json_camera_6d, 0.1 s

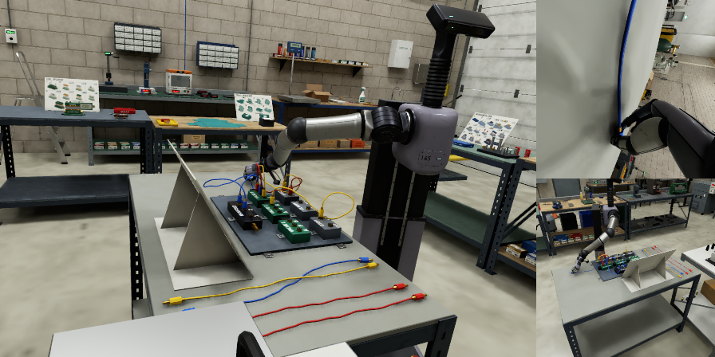R -81 2 1689, -18 42 89, -98 -3 -18, 3, tips 13 28 105, 13 52 106, 5 36 63, -8 34 55. Base. Camera 503, 8 -95 -29
{"arm": {"position": [-0.081, 0.002, 1.689], "rotation": [0.051, 0.907, -0.417, -0.983, -0.028, -0.183], "gripper": 0.003, "thumb": [0.013, 0.028, 0.105], "index": [0.013, 0.052, 0.106], "middle": [0.005, 0.036, 0.063], "ring": [-0.008, 0.034, 0.055]}, "base": [0.000, 0.000, 0.000]}

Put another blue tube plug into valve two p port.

{"arm": {"position": [-0.082, 0.002, 1.689], "rotation": [0.051, 0.907, -0.418, -0.983, -0.028, -0.183], "gripper": 0.000, "thumb": [0.014, 0.039, 0.101], "index": [0.015, 0.041, 0.102], "middle": [0.005, 0.036, 0.060], "ring": [-0.008, 0.034, 0.052]}, "base": [0.000, 0.000, 0.000]}
